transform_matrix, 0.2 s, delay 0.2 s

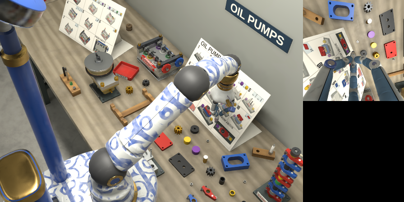R 585 100 175, -2 0 -100, -65 76 1, 6, tips 0 -11 147, 9 6 147, -10 6 146. Base. Camera -120 -510 1236, 36 56 -74, 85 -53 1
matrix: -0.760 -0.649 -0.022 0.585 -0.649 0.760 -0.004 0.100 0.019 0.011 -1.000 0.175; gripper: 0.006; thumb: 0.000 -0.011 0.147; index: 0.009 0.006 0.147; middle: -0.010 0.006 0.146
base: 0.000 0.000 0.000

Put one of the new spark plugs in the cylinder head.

matrix: -0.761 -0.648 -0.021 0.585 -0.648 0.762 -0.003 0.099 0.018 0.011 -1.000 0.175; gripper: 0.000; thumb: 0.000 -0.002 0.142; index: -0.002 -0.002 0.140; middle: 0.000 -0.001 0.140
base: -0.002 0.009 0.001
